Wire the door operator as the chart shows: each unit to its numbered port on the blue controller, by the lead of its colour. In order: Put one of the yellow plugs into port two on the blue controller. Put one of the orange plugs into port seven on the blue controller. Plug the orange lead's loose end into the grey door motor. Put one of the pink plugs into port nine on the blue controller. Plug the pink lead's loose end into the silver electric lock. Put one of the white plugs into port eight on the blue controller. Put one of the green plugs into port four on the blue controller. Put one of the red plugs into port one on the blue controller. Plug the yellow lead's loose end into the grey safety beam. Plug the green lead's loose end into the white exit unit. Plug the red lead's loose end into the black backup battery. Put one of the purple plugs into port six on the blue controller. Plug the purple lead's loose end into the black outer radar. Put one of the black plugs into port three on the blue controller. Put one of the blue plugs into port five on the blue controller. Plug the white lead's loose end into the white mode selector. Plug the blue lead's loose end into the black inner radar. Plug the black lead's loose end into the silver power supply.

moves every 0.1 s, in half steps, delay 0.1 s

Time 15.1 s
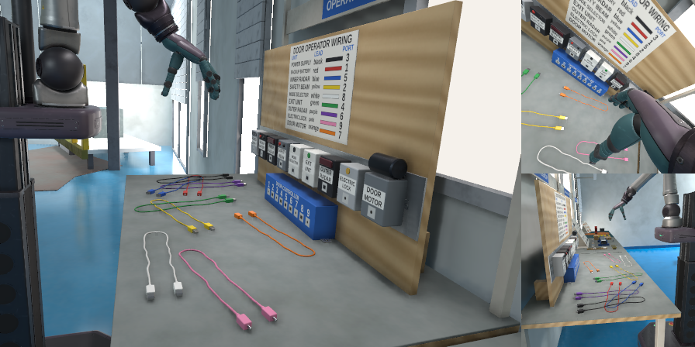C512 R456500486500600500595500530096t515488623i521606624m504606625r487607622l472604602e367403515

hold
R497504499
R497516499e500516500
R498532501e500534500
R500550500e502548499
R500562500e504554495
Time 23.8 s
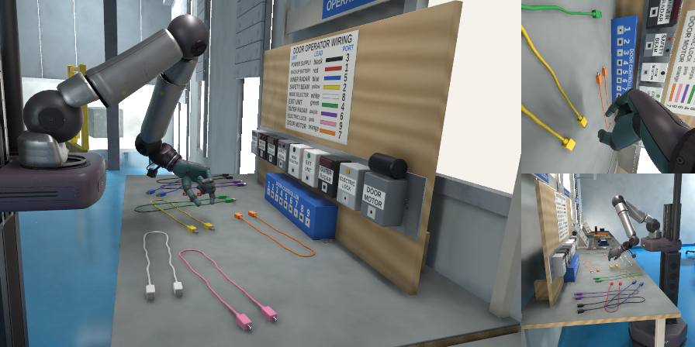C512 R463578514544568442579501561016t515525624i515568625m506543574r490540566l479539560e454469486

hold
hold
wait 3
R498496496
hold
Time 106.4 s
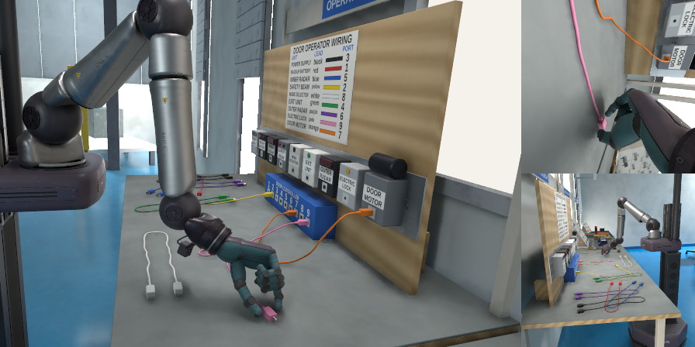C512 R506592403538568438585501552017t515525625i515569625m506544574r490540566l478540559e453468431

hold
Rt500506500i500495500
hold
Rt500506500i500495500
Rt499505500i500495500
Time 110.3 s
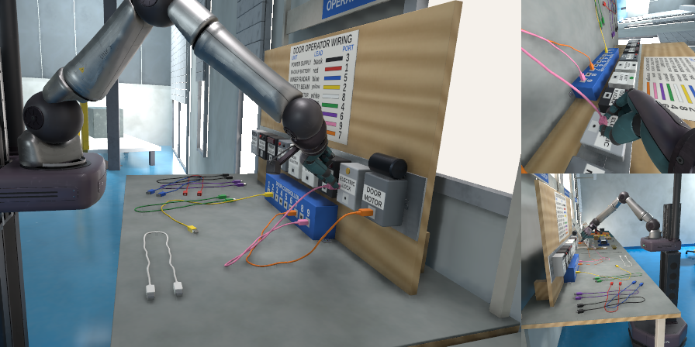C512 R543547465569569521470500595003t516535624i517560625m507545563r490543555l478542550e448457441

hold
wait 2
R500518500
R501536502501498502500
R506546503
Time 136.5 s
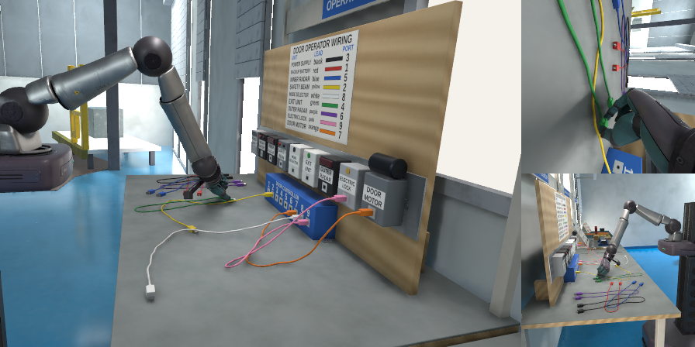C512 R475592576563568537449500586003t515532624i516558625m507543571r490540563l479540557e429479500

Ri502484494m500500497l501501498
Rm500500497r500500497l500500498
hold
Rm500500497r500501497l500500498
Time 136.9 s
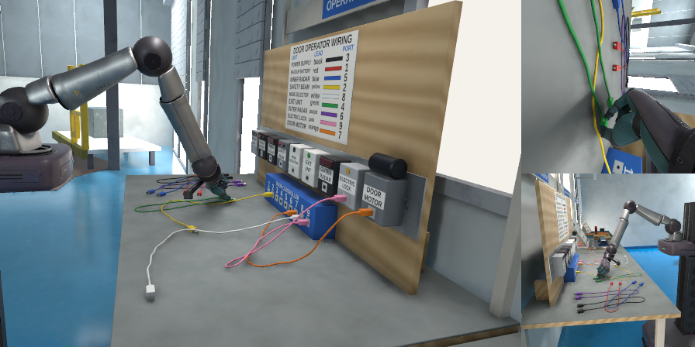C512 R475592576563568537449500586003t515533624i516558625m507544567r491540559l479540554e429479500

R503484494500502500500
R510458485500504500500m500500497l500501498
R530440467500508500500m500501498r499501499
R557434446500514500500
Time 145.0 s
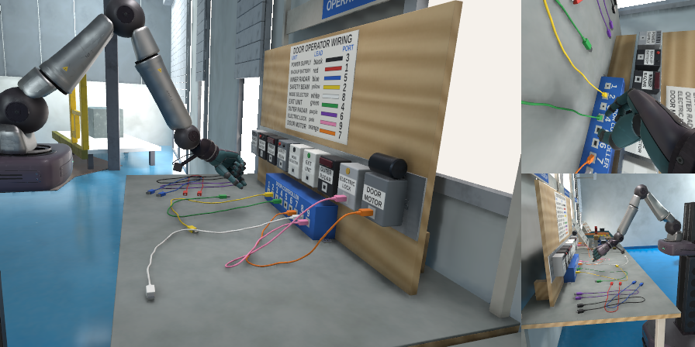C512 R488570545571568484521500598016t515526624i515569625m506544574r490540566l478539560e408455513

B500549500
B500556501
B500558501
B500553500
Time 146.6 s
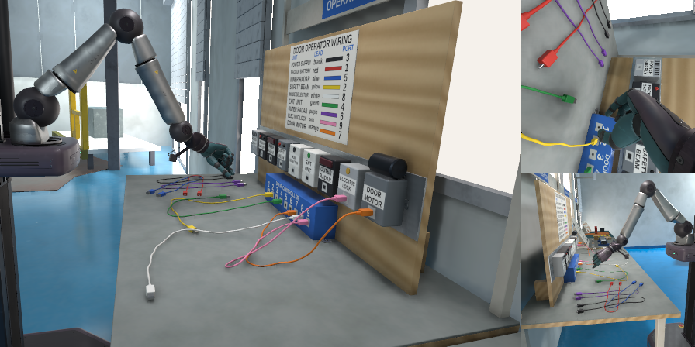C512 R476570583571568483522500597016t515526624i515569625m506544574r490540566l478539560e396455549

R447500541500532500500
R452502540500546500500
R459502537500558500500
R459504534498562501500
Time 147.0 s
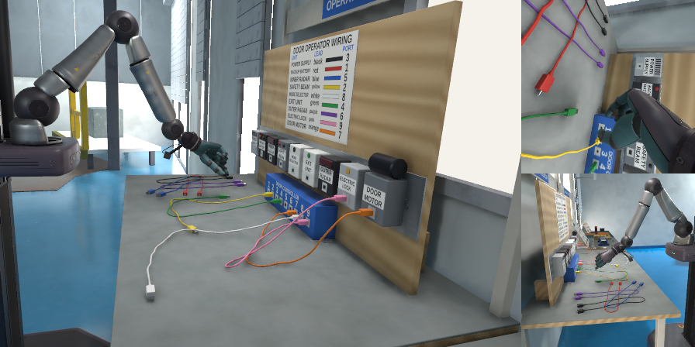C512 R468571589566569468543500590016t515526624i515569625m506544574r490540566l478539560e385454567

R464502529499556498500
R469500526499548498500e384550628
R473498522499542498500e389558614
R478498522499538498500e399560595
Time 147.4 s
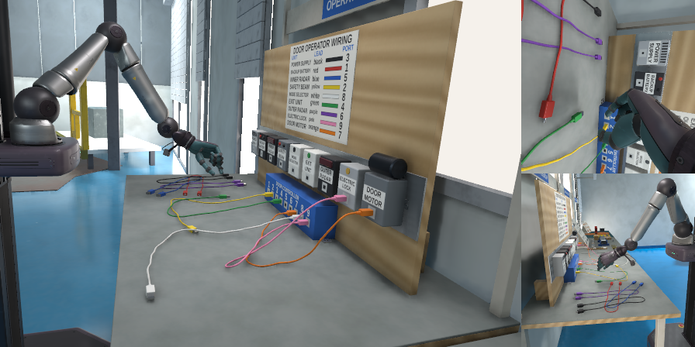C512 R463571592553568450568501573016t515526624i515569625m506544574r490540566l478539560e368461588

R478498526501536497500e426550568
R480502525502536499500e467530535
R478504522502538499500e503508505
R476506518500542500500e526502493
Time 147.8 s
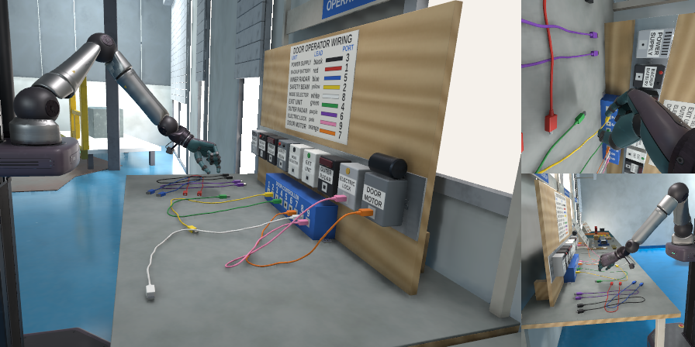C512 R459571596543568441581499558016t515526624i515569625m506544574r490540566l478539560e359467596

R470508521500550500500e536508494
R466510526499558503500e538520502
R464514527499562503500
R466518526499560503500
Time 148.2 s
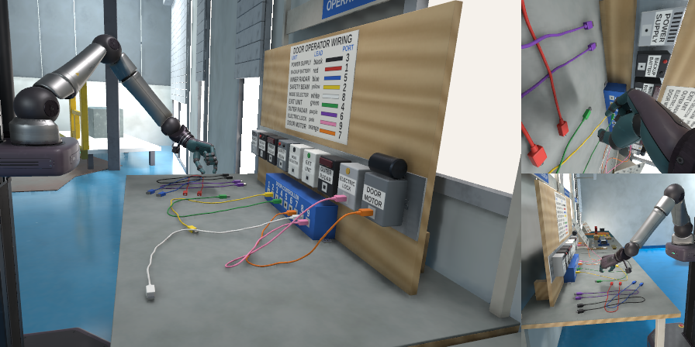C512 R454573600523568430595499531016t515526624i515569625m506544574r490540566l478539560e365469596

R467526523501552502500
R473528517500542500500
R481520511500526500500
hold
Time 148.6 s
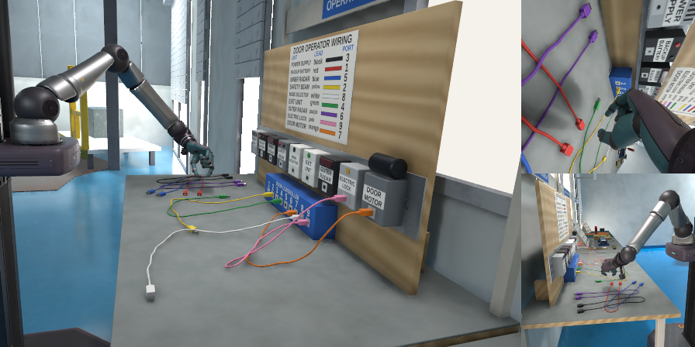C512 R448577604504568427600500505016t515526624i515569625m506544574r490540566l478539560e370477599

R497502499
hold
hold
hold
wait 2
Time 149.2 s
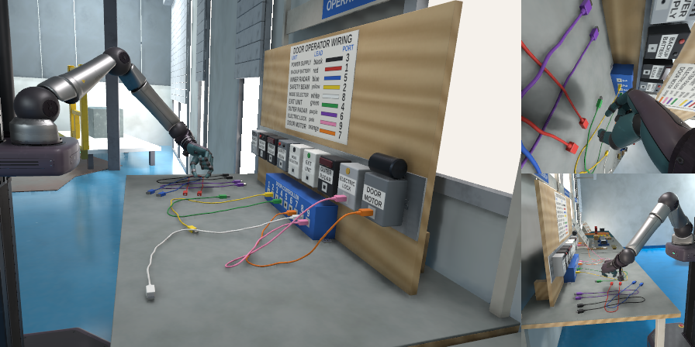C512 R448578604503568427600500504016t515526624i515569625m506544574r490540566l478539560e370478599

R500498496
hold
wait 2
R498526483
R498552467e505530513
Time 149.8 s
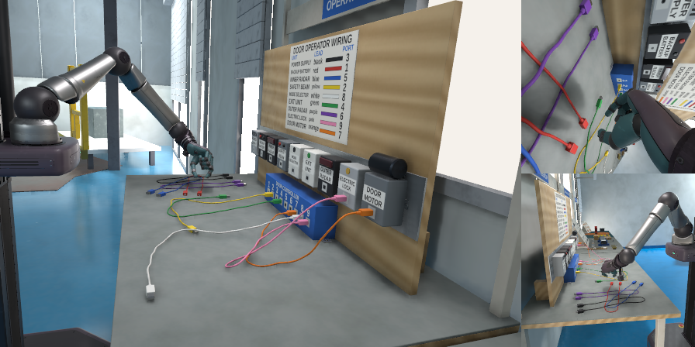C512 R448578603503568427600500504016t515526624i515569625m506544574r490540566l478539560e370478599

R497568461500502500500e507540517
R498564467
R496550477
R498536485
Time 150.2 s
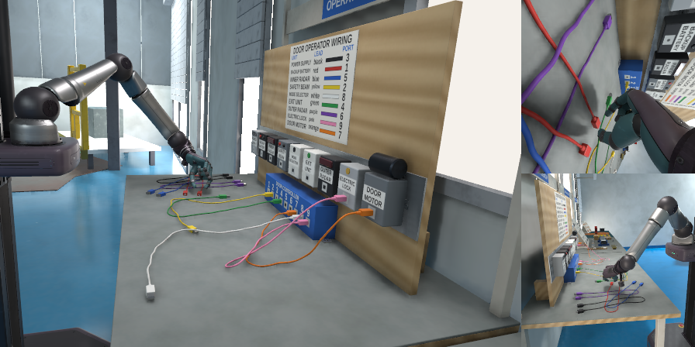C512 R448589598502568427600500503016t515526624i515569625m506544574r490540566l478539560e372484601

R498520492
hold
R499502498
hold
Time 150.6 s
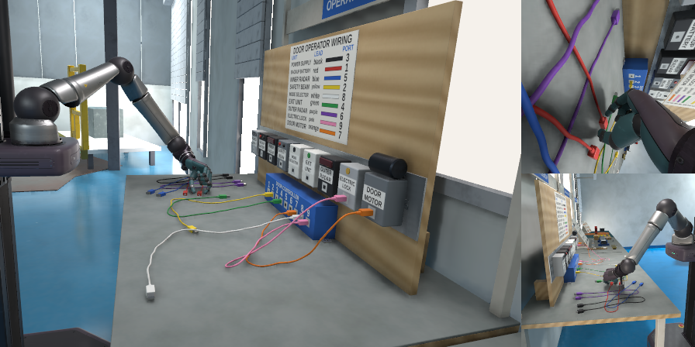C512 R448592597502568427600500503016t515526624i515569625m506544574r490540566l478539560e372485602

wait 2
Rt500504500i500495500
hold
Rt500504500i500495500
Rt500504500i500495500
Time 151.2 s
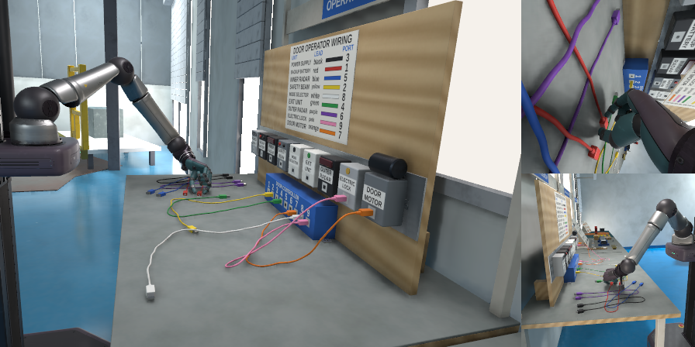C512 R448592597502568427600500503010t515529624i516564626m506544574r490540566l478539560e372486602

Ri500495500
Rt499503500i500494500
Rt500504500i501494500
Rt500503499i501495498
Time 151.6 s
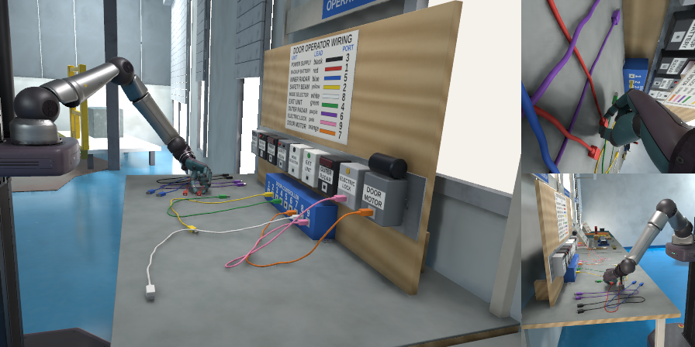C512 R448592597502568427600500503005t515531625i516560626m506544574r490540566l478539560e372486602

Rt501510497i502490496m500500498r500500498l501501498
Rt502516494i503485493m500500497r500500497
Rt502517494i502485494m500500497l501500497
Rt502517494i502484494m500500497r500500497l501500497
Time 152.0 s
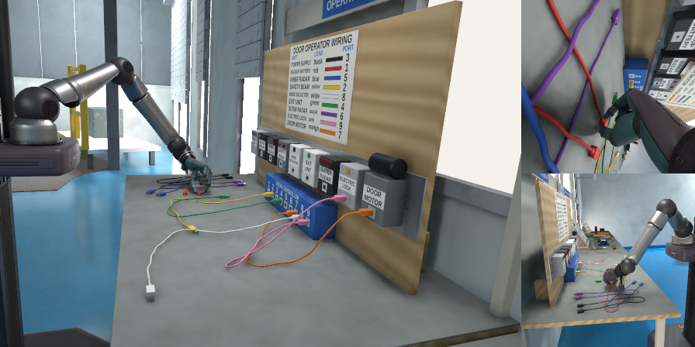C512 R448592597502568427600500503003t515533624i517558625m506544571r490540563l479540558e372486602

Rm500500497r500500497
Rt502516495m500500497r500500497l500500498
Rm500500497r500500497l500500498
hold
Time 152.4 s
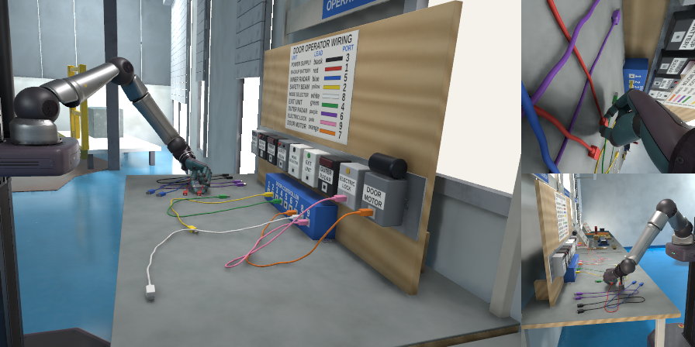C512 R448592597502568427600500503004t515533624i516558625m506544567r491540559l479540554e372486602

R499494498500498500500m500500497r500501497l500501498
R498474496500492500500
R496450497500484500500
R496434497502468499500m500500497r499501499l500501498e457434485
R494430497500454500500e441428485
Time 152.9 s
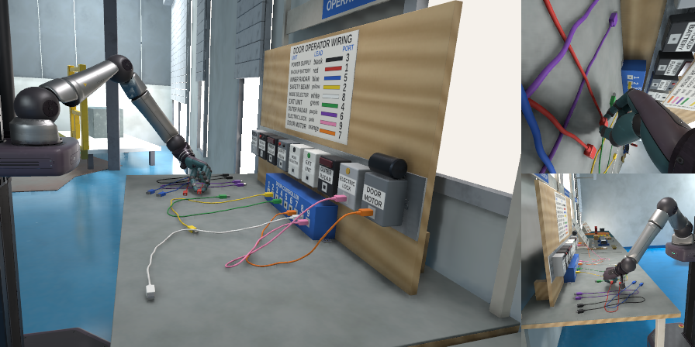C512 R448587597506568427600500508004t515533624i516558625m506545565r491541557l479541552e369479600

R492432498500444500500
R491434496500442500500r500502499
R491436496500448500500
R492440493500456500500
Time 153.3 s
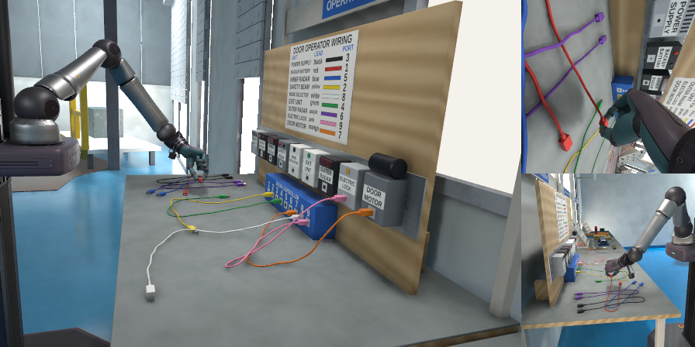C512 R448576598528568432592500538004t516533624i516559625m506545562r490543556l478541551e358467597

R494458494500472500500
hold
R499492498
hold
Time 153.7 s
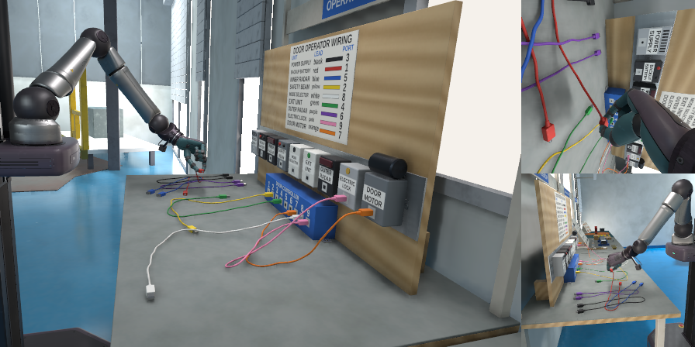C512 R448570597538568437585500552004t516533624i516559625m506545562r490543556l478541551e354463594

hold
hold
hold
B500497500
B500486500
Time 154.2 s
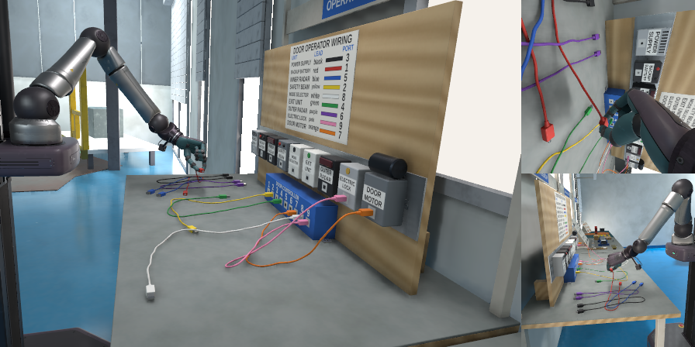C512 R448570597539568437585500552004t516533624i516559625m506545562r490543556l478541551e354463594

B500471500
B500459499
B500456499
B499464499
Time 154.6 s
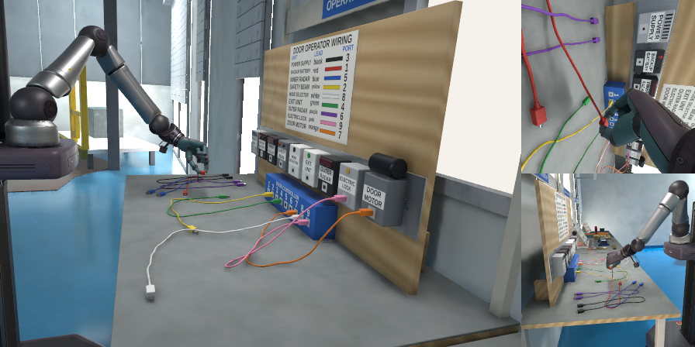C512 R453570582538568437585500552004t516533624i516559625m506545562r490543556l478541551e359463580

B499481500
hold
hold
hold
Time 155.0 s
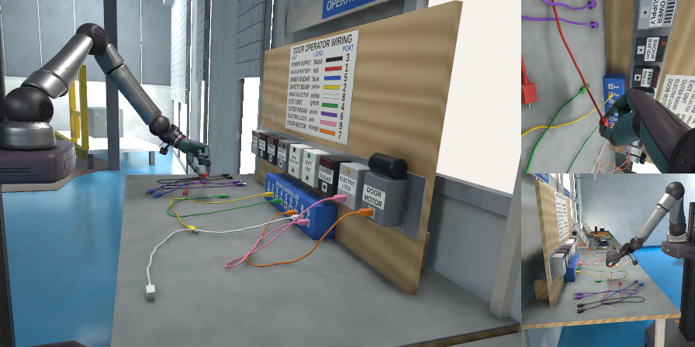C512 R453570578539568437585500552004t516533624i516559625m506545562r490543556l478541551e360463575

hold
hold
hold
hold
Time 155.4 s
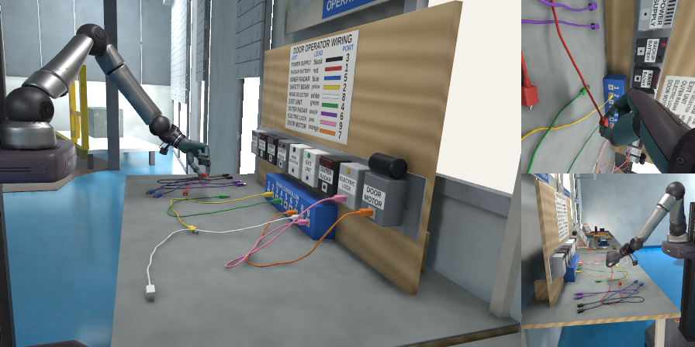C512 R454570578538568437585500552004t516533624i516559625m506545562r490543556l478541551e360463575

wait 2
R503500496
R523504496500494500500
R545508495500486500500
R554510495502476499500
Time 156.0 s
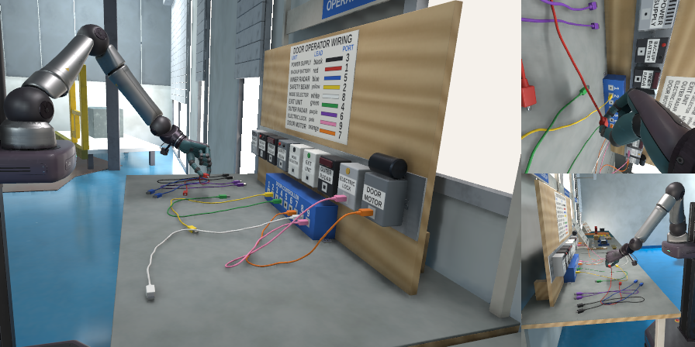C512 R457571578540568438584500555004t516533624i516559625m506545562r490543556l478541551e361464576

R550508495502470499500
R540508494501466502500
R536510491499464503500
R541514491499460503500
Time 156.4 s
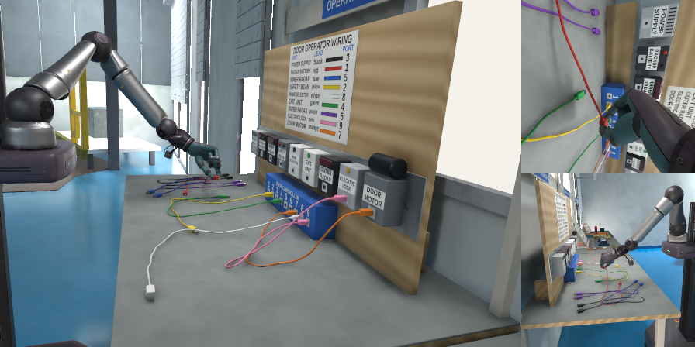C512 R465572578550568447573500569004t516533624i516559625m506545562r490543556l478541551e364468578

R547514494500454500500
R554512498502446499500
R562512500503438501500
R569514501504432500500
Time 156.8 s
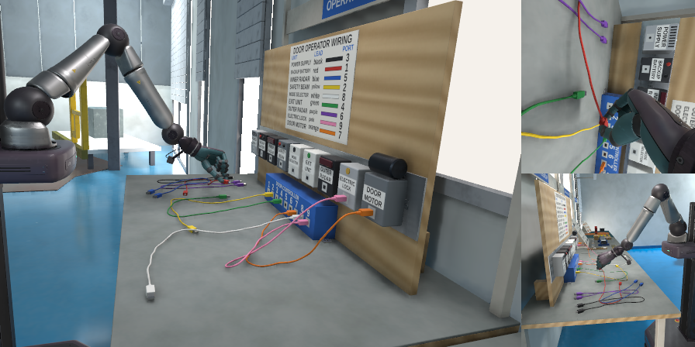C512 R474575577563568462551502586004t516533624i516559625m506545562r490543556l478541551e385462563

R574514498504430500500
R574514498504432500500
R569512496504434500500
R564512496503438501500
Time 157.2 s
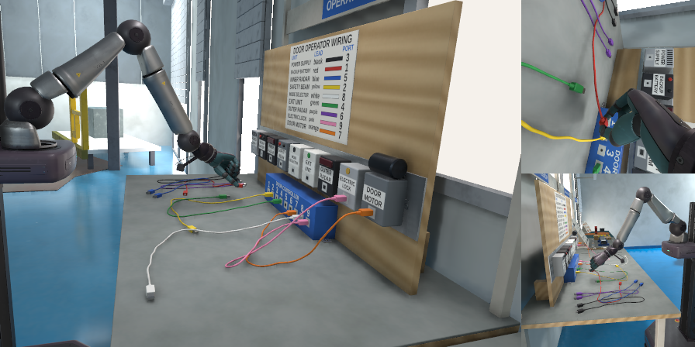C512 R487579579572569489515501599003t516533624i516559625m506545562r490543556l478541551e408464538

R563510495504444498500e585556364
R563510495504448498500e565562407
R563514497502452499500e550564450
R560520501502456499500
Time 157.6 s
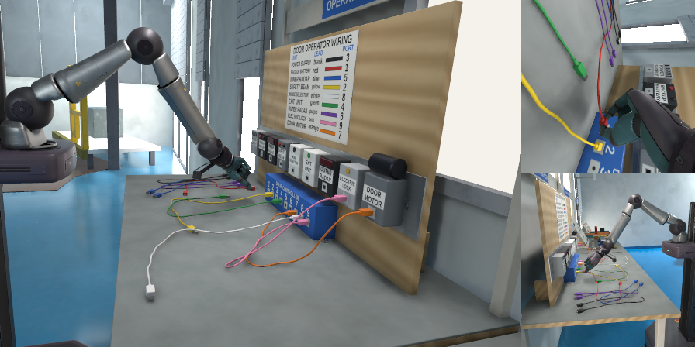C512 R497581580572568512484500599003t516533624i516559625m506545562r490543556l478541551e419473521

R544520501500468500500
hold
R507502501500492500500
R500498500
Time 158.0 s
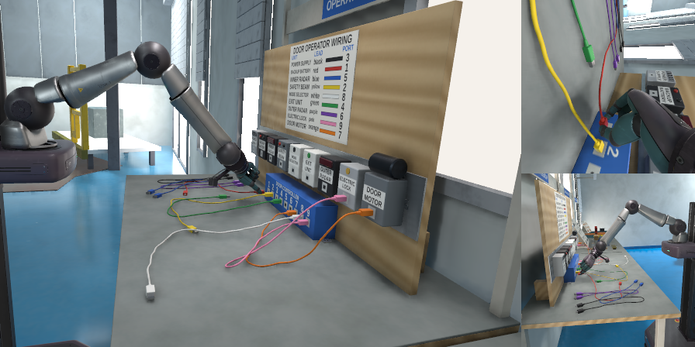C512 R503583580570568521471500596003t516533624i516559625m506545562r490543556l478541551e423480521

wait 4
R497498499
hold
hold
R502498504500496500500
